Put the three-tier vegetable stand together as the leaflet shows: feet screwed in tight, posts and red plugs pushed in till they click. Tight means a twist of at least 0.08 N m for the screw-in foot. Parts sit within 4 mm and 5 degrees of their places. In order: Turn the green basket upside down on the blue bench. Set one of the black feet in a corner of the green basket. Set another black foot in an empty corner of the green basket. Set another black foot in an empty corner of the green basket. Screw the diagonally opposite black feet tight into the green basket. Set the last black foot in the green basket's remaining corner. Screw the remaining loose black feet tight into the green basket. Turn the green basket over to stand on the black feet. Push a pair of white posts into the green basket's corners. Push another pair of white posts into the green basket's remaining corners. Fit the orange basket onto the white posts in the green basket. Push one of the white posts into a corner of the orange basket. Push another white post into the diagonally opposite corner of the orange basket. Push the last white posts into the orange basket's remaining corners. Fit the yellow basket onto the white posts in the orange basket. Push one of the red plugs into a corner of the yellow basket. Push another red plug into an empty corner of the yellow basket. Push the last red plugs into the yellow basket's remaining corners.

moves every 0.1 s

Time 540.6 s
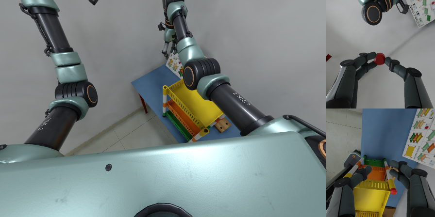C563 R509605395501600502564498577040t500471645i512528646m488528646e530570321 L461529393576515563449574544016t500517644i512483646m488484645e423582304

B500465557
B500471548
B500477539
B499484527
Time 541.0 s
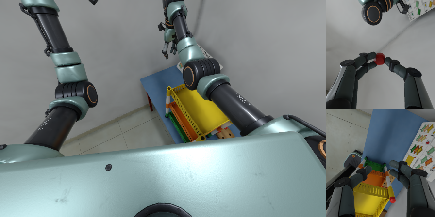C563 R508605395501600502564498577040t500471645i512528646m488528646e530570320 L461529393576515563449573544016t500517644i512483646m488484645e423582306

B499492514
hold
hold
hold
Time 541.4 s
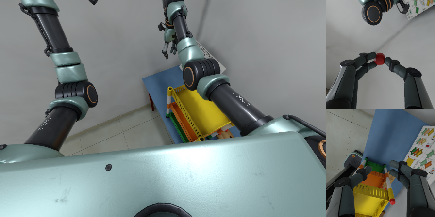C563 R509605394501600502564498577040t500471645i512528646m488528646e530570320 L461529392576515563449573544016t500517644i512483646m488484645e423582306

hold
hold
hold
hold
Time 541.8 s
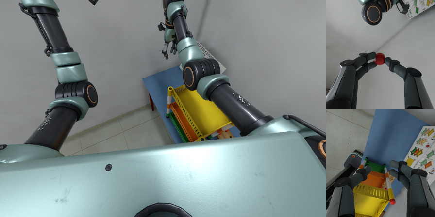C563 R509605394501600502564498577040t500471645i512528646m488528646e531570320 L461529392576515563449574544016t500517644i512483646m488484645e423582305

hold
hold
R502500498
R512506499499502503500
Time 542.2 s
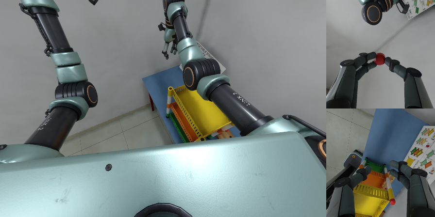C563 R509605394501600502564498577040t500471645i512528646m488528646e531570320 L461529392576515563449574544016t500517644i512483646m488484645e424582305

R524514500498504507500
R537521501497506510500
R545524501496508513500
R551523499496508515500
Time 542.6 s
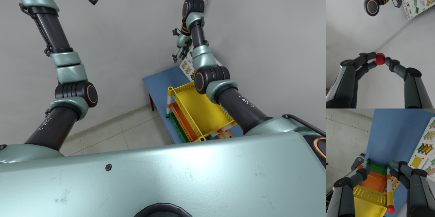C563 R525615395485599497570513570040t500471645i512528646m488528646e543578320 L461529392576515563449574544016t500517644i512483646m488484645e423582305

R554519496498507516500
R553513493499505516500
R555510490500504516500
R553506487501503514500
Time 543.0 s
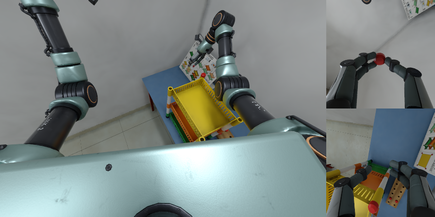C563 R548621393462592498570530564040t500471645i512528646m488528646e565587317 L461529392576515563449574544016t500517644i512483646m488484645e423582305

R553506483502503513500
R550506479503501512500
R547508475503500510500
R545512471502500507500
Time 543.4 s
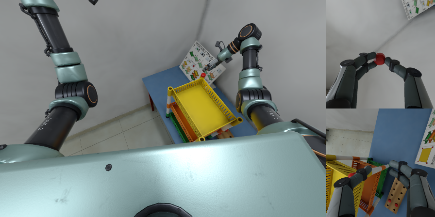C563 R567624385449586502566538565040t500471645i512528646m488528646e586593307 L461529392576515563449574544016t500517644i512483646m488484645e423582305

R539517469501499504500
R534524469
R530530468500498499500
R524533468500498497500
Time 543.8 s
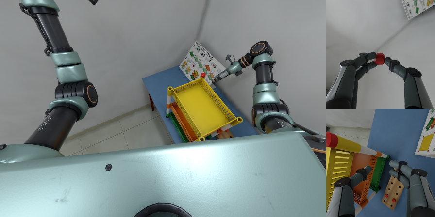C563 R583634373446584502564539566040t500471645i512528646m488528646e600598293 L461529393576515563449573544016t500517644i512483646m488484645e423582306

R521537468499498495500
R519539469498498494500
R517540469498498493500
R516540468498498492500
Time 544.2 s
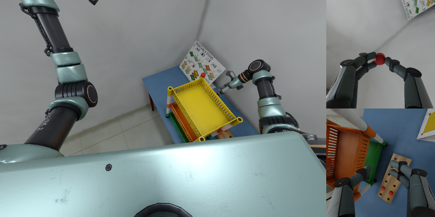C563 R593654358455589499566534567040t500471645i512528646m488528646e606602281 L461529393576515563449573544016t500517644i512483646m488484645e423581306

R514539469498498492500
R514540467498497491500
R513539467499497491500
R513539466499496491500
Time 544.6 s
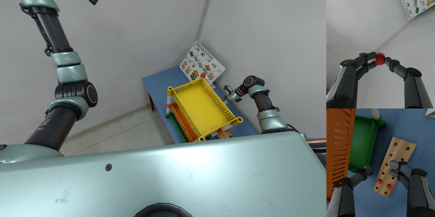C563 R598669346465594495567528569040t500471645i512528646m488528646e609605270 L461529393576515563449573544016t500517644i512483646m488484645e423581306

R513538465499495490500
R513537464500495490500
R512535463501494490500
R512534461501492490500
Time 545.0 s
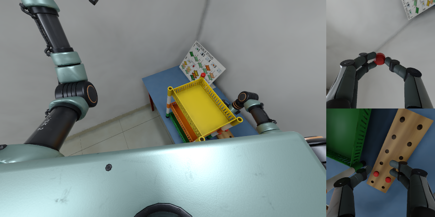C563 R606688328482598492563518575040t500471645i512528646m488528646e609608258 L461529393576515563449573544016t500517644i512483646m488484645e423581306

R511532460502491490500
R510531458504489490500
R508527460505487492500
R505520468505488494500
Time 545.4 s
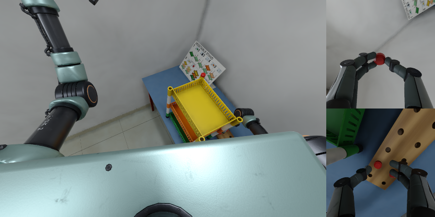C563 R610700313495600496553507585040t500471645i512528646m488528646e610608244 L461529393576515563449573544016t500517644i512483646m488484645e423581306

R502512477505491495500
R500506487503494497500
hold
hold
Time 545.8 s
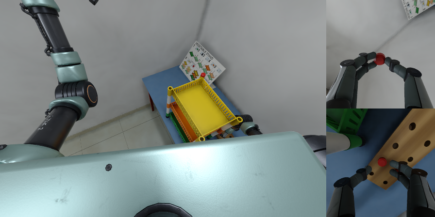C563 R611704307499600500544500590040t500471645i512528646m488528646e610607238 L461529393576515563449573544016t500517644i512483646m488484645e423581306

hold
R500499499
hold
hold
hold
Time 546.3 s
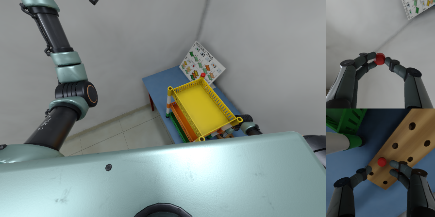C563 R611704307499600500545501590040t500471645i512528646m488528646e610607238 L461529393576515563449573544016t500517644i512483646m488484645e423581306

R499498499
R498498500
hold
hold
hold
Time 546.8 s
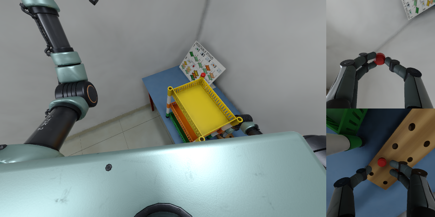C563 R610704308499600500545501590040t500471645i512528646m488528646e610607238 L461529393576515563449574544016t500517644i512483646m488484645e423581306

R502509500
R504519500
R502521499
R500516499501500499500t500504500i500497500m500497500
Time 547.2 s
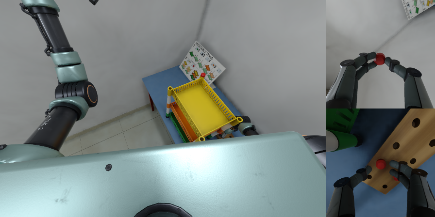C563 R612710308499600500545501589040t500471645i512528646m488528646e606611240 L461529393576515563449573544016t500517644i512483646m488484645e423581306

R499513499t500512500i500489500m500489500
R499509499m500489500
R500505499t500510500i500489500m500489500
Rt500505500i500496500m500496500
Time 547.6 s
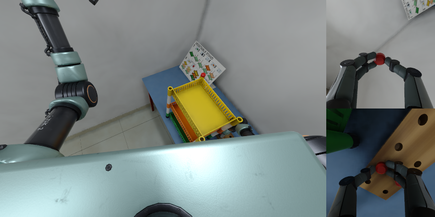C563 R612715308500600500545500589021t500481646i512518646m488519647e604613241 L461529393576515563449574544016t500517644i512483646m488484645e423581306

Rt500505498i500497499m500497499
Rt500517492i500489495m500488495
Rt500527486i500480491m500479491
Rt500528485i500479491m500478491
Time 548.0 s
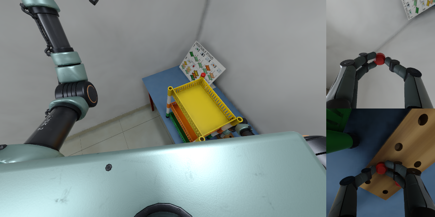C563 R612715308500600500545500589017t500483645i512517646m488517646e603613241 L461529393576515563449574544016t500517644i512483646m488484645e423581306

R500499499t500529484i500478490m500477490 L499500499498499499500
R500489499 L497507503490496495500
R500478500500501500500 L495515507481493491500
R499470506498505502500 L493519509475490489500
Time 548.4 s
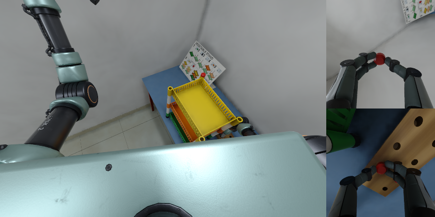C563 R612710308500600500545500589016t500484644i512517646m488517646e606611240 L460533395574519565452583530016t500517644i512483646m488484645e423582306

R498465514497510504500 L491521510472489487500
R495465526496517507500 L491522511472488487500
R491466536495521510500 L490523511472487487500
R488466540496520512500 L490523509472485487500
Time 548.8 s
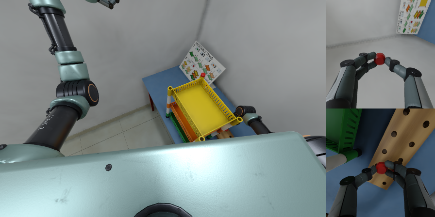C563 R609696319490599496564510576016t500484644i512517646m488517646e611607248 L456543400567533566469594485016t500517644i512483646m488484645e424580307

R486464540498517512500 L490523508472484487500
R485463537499514512500 L490522506473484487500
R484462534499512512500 L490521504474484487500
R484460533499511511500 L490521503475482487500
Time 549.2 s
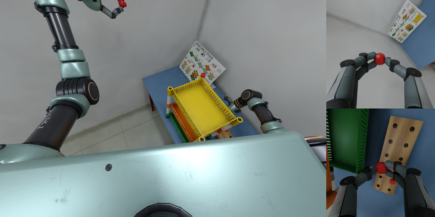C563 R603680335471596497576525560016t500484644i512517646m488517646e612605260 L452554404559548564496582443016t500517644i512483646m488484645e425579307

R484460532499510511500 L489522503475481487500
R484459532499510511500 L489523502475480487500
R484458531499510511500 L489522501476479488500
R483457530498510510500 L490521500476478489500
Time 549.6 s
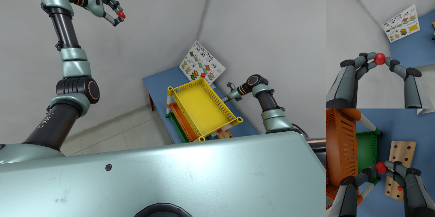C563 R596663350456590501579539547016t500484644i512517646m488517646e611603270 L447564405551561561530554421016t500517644i512483646m488484645e426578308

R482457529498509510500 L490520499477478489500
R481457528497509510500 L489521498478477489500
R481458527496510509500 L488521497478476490500
R478459528494511509500 L488520496479475491500
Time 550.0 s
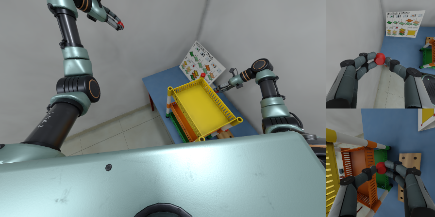C563 R588645363444583504579552533016t500484644i512517646m488517646e608600281 L443574405542573554563519425016t500517644i512483646m488484645e427577309

R475460529492512508500 L489520495479475491500
R472465529489513505500 L489519495480475492500
R467468530487515503500 L489518494480473492500
R461475528484516499500 L489517493482472493500
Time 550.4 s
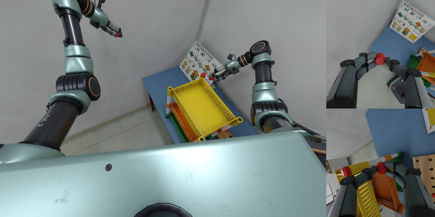C563 R576629376437578504578562508016t500484644i512517646m488517646e598597296 L438583403533583544588490453016t500517644i512483646m488484645e428575309

R455481527482517496500 L489518492482472494500
R451486523482517492500 L488517491483472495500
R448489520482517488500t500527486i500477490 L488516490483470496500
R447490516484516485500 L489515489484470497500
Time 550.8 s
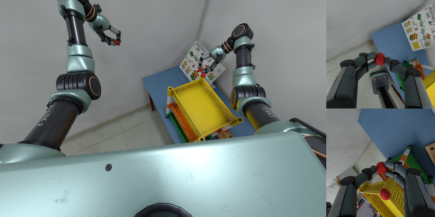C563 R558624386444583497581554476016t500484644i512517646m488517646e578591311 L434590400525590535597476493016t500517644i512483646m488484645e429574309

R446488513486516483500 L490514489485470498500
R446485509489516481500 L490513488486470498500
R447481506492516479500 L490512487487469499500
R449476503496515480500 L489512486487469501500
